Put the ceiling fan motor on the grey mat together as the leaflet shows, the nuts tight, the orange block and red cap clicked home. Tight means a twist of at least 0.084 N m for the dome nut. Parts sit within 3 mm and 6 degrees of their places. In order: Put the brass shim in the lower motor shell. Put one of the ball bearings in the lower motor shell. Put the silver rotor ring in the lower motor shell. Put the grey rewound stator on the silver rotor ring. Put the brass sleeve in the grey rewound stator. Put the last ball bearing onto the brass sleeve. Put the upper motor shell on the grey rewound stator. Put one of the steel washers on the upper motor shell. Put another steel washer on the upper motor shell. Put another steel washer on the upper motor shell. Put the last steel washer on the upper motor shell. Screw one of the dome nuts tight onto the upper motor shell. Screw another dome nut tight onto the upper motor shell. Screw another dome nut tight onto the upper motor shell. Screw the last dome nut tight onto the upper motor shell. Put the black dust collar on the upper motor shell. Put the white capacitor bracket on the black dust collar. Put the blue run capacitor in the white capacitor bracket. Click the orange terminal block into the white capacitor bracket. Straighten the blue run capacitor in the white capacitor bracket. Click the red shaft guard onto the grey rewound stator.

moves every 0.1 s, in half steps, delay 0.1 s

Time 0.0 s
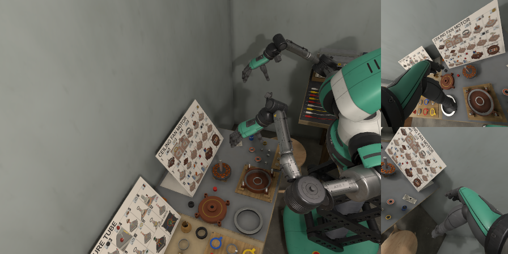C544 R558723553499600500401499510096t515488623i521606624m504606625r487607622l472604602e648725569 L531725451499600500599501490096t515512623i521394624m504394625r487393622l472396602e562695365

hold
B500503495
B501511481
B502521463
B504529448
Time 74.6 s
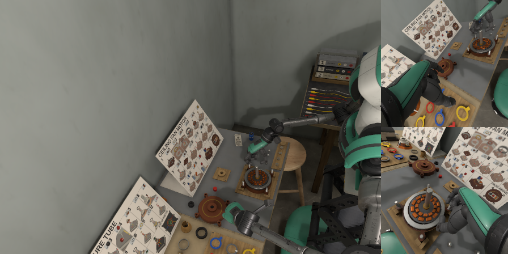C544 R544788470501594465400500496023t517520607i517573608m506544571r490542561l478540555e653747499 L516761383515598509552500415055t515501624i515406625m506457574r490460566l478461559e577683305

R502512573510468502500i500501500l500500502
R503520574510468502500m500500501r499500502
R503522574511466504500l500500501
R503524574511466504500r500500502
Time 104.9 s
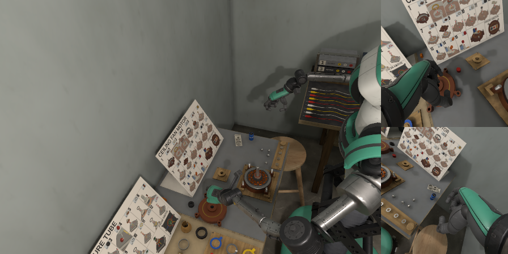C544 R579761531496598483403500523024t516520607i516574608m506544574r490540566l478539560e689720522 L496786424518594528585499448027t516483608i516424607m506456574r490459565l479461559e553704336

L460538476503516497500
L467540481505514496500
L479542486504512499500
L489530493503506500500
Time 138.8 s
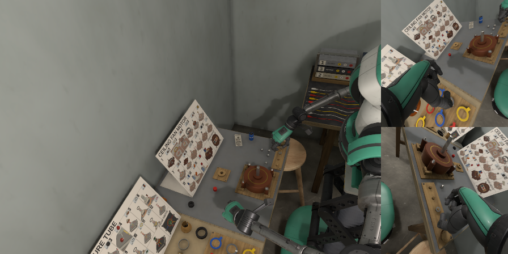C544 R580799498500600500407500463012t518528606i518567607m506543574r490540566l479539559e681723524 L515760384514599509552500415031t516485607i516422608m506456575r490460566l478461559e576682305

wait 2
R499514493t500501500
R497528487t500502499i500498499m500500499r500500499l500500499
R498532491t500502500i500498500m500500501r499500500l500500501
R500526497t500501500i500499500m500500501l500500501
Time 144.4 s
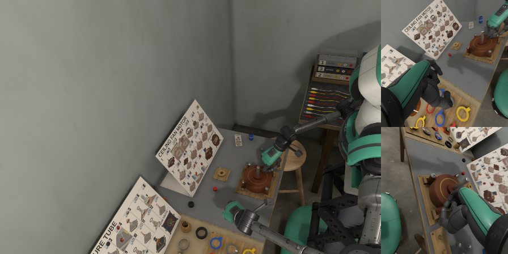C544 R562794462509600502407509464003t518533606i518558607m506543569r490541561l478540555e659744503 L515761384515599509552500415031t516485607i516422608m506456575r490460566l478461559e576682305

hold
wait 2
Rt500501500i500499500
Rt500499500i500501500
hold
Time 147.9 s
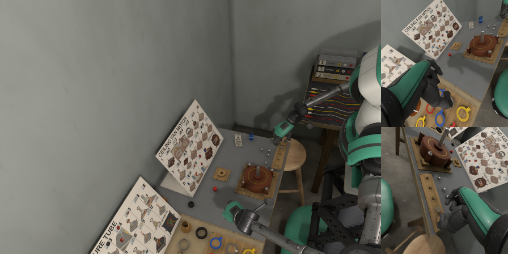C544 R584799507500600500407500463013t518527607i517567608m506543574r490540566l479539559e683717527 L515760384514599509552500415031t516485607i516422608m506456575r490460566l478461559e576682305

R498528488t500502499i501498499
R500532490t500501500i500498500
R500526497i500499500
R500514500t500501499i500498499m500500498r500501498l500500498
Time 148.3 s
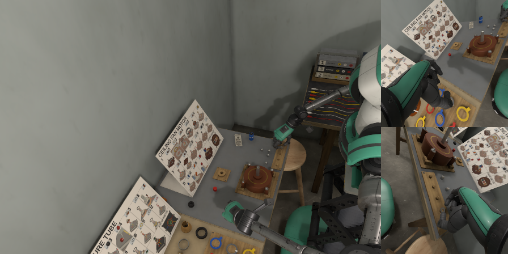C544 R584804505500600500407500463010t518529606i518564608m506543574r490540566l479539559e682720525 L515761384515599509552500415031t516485607i516422608m506456575r490460566l478461559e576682305

R500504500t499500500i500499500m500501500r500500501l501500500
Rt500502499i500498499m500500499r500500499l500500499
Rt500501501i500499501m500500501r500500501l500500501
Rt500504501i500496501m500500501
Rt500504501i500496501
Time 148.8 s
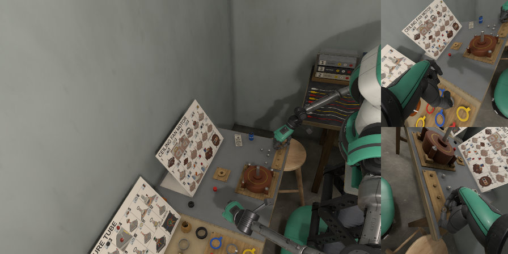C544 R584805505500600500407500463007t517530606i518562608m506543573r490540565l478539559e682721524 L515760384514599509552500415031t516485607i516422608m506456575r490460566l478461559e576682305

Rt500504500i501495500
Ri501494500
Rt500500498i500498498
Ri500498498m500500497r500500498l501500498
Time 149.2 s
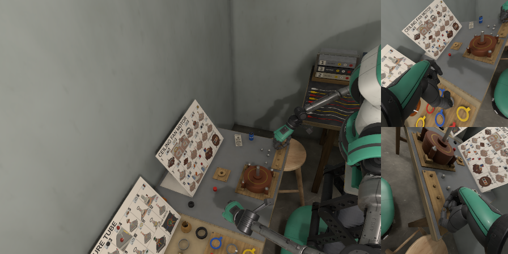C544 R584805505500600500407500463003t517533607i518559609m506543574r490540566l478539559e682721524 L515760384514599509552500415031t516485607i516422608m506456575r490460566l478461559e576682305

Rr500500497
Rm500500497l501500497
Rm500500497r500500497
hold
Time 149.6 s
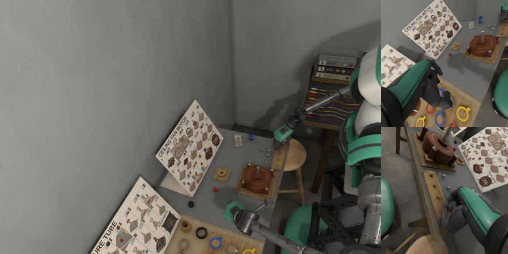C544 R584805505500600500407500463003t518533605i518559608m506544571r490540563l479539557e682721524 L515761384515599509552500415031t516485607i516422608m506456575r490460566l478461559e576682305

R500496500r500501498l500501499
R496478498500498500500
R487458493500494500500
R464458480500484500500
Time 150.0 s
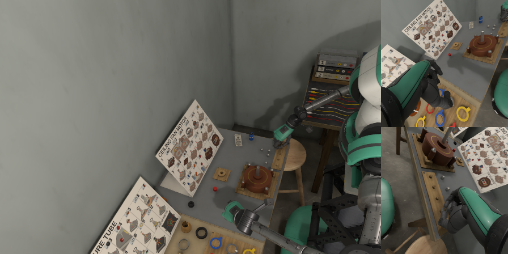C544 R584802505500600500407500462004t518533605i518559608m506544569r490541561l479540555e682721525 L515760384515599509552500415031t516485607i516422608m506456575r490460566l478461559e576682305

R442468467500472500500
R431474458500464500500
R427476456500462500500
R427478456499464498500
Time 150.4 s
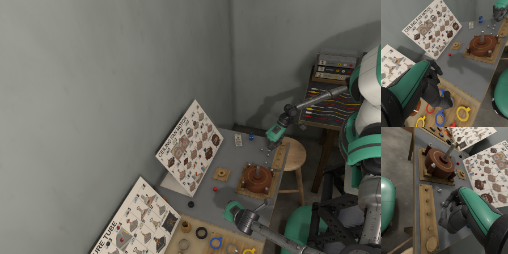C544 R572795497500600501417500444004t518533606i518559608m506544569r490541561l479540555e673725525 L515760384514599509552500415031t516485607i516422608m506456575r490460566l478461559e576682305

R428478455497464500500
R430480454498464501500
R430482451500464500500
R433484446500462500500
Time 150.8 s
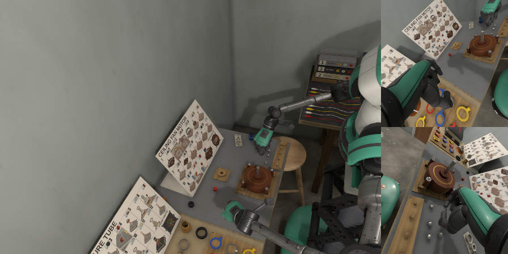C544 R556791487500600500436500423004t518533606i518559608m506544569r490541561l479540555e654731521 L515760384514599509552500415031t516485607i516422608m506456575r490460566l478461559e576682305

R436486443500462500500
R441490440500464500500
R444492437498464501500
R448494432500464503500
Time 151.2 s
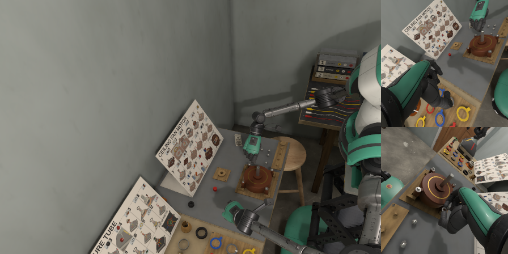C544 R543788475501600500460501408004t518533606i518559608m506544569r490541561l479540555e634733514 L515761384514599509552500415031t516485607i516422608m506456575r490460566l478461559e576682305

R451498429501464502500
R451500426500464500500
R453500425498464501500
R453498425498464501500
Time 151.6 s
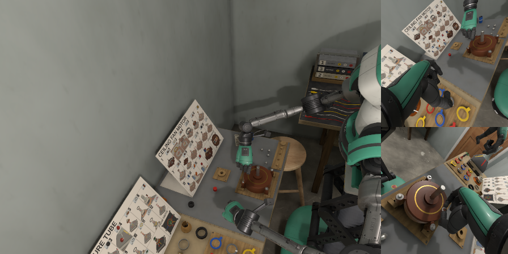C544 R532788459501600500486500401004t518533606i518559608m506544569r490541561l479540555e615730502 L515760384514599509552500415031t516485607i516422608m506456575r490460566l478461559e576682305

R456502430500466500500
R465508446500474500500e428442420
R477516465501482502500e445444431
R489514486501492502500e469464455
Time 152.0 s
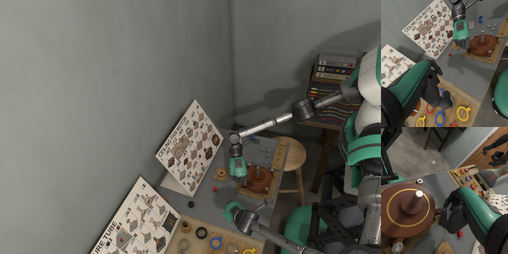C544 R524789446501600500509500400004t518533606i518559608m506544569r490541561l479540555e598720484 L515761384515599509552500415031t516485607i516422608m506456575r490460566l478461559e576682305

R497510497e488486479
Re497498497
R501502502500500500500
hold
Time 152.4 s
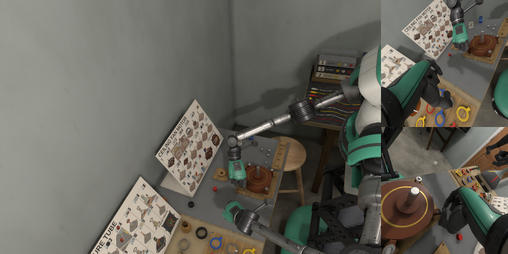C544 R523791444500600500511500401004t518533606i518559608m506544569r490541561l479540555e594715477 L516761384515599509552500415031t516485607i516422608m506456575r490460566l478461559e576682305

hold
hold
R501498502
R504498505504500499500
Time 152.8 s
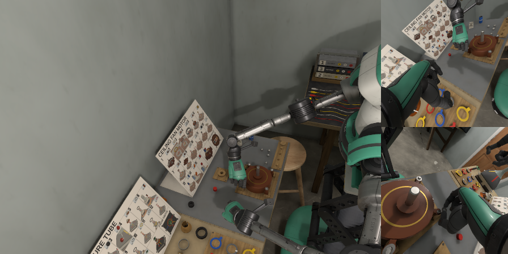C544 R523791444500600500511500401004t518533606i518559608m506544569r490541561l479540555e594715477 L515761384515599509552500415031t516485607i516422608m506456575r490460566l478461559e576682305

R505500506507500499500
R508502507506500501500
R509502505506500501500e508506527
R507500505506500501500e503500523
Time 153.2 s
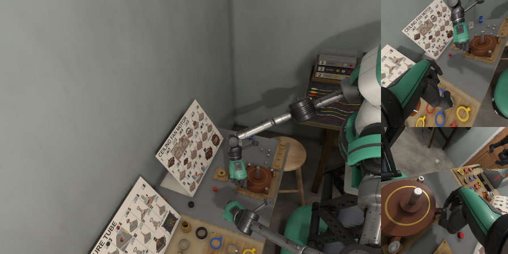C544 R524791446500600504511504401004t518533606i518559608m506544569r490541561l479540555e595717480 L515761384515599509552500415031t516485607i516422608m506456575r490460566l478461559e576682305

R504500505504500499500e500496513
R504506502e498498501
R500510500e498496494
R500510500e495496491
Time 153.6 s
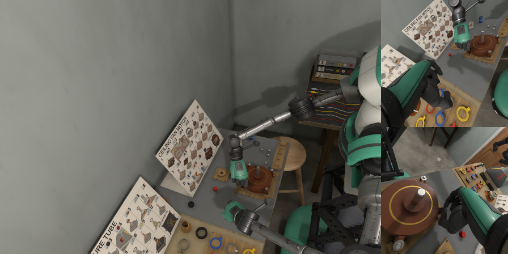C544 R525792447501600507511507401004t518533606i518559608m506544569r490541561l479540555e595716483 L515761384515599509552500415031t516485607i516422608m506456575r490460566l478461559e576683305

R500510500e497496490
R500510500e497496490
R500508500e498496491
R500500500
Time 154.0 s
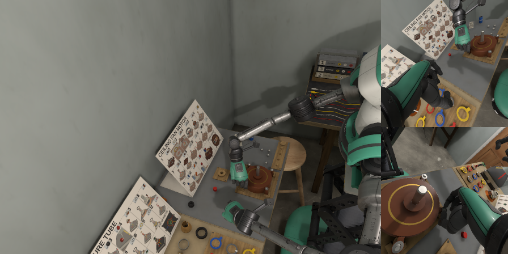C544 R525794446501600507511507401004t518532606i518558607m506544569r490541561l479540555e594715481 L515760384514599509552500415031t516485607i516422608m506456575r490460566l478461559e576683305

hold
hold
hold
hold
hold
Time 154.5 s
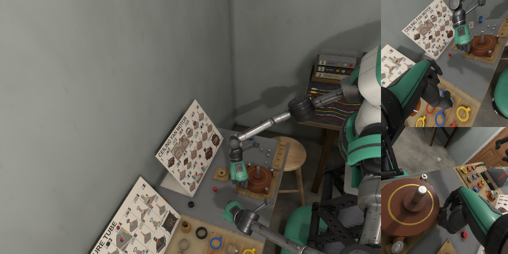C544 R525794446501600507511507401004t518532606i518558607m506544569r490541561l479540555e594715481 L515761384515599509552500415031t516485607i516422608m506456575r490460566l478461559e576683305

Rt500500501
Rt500500501i500499499
Rt500500499i500501500
Rt500499499
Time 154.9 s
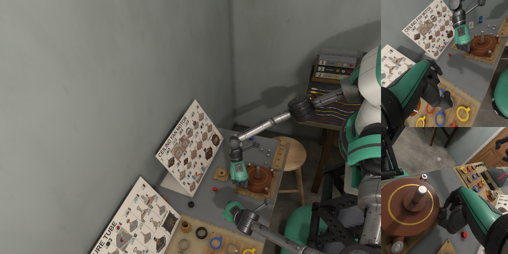C544 R525794446501600507511507401004t518532607i518558607m506544569r490541561l479540555e594715481 L515761384515599509552500415031t516485607i516422608m506456575r490460566l478461559e576683305

Rt500498500i500502500
Rt500497500i500503500
Rt500496500i499506500m500500501r500500501
Rm500500503r500500502l500500502
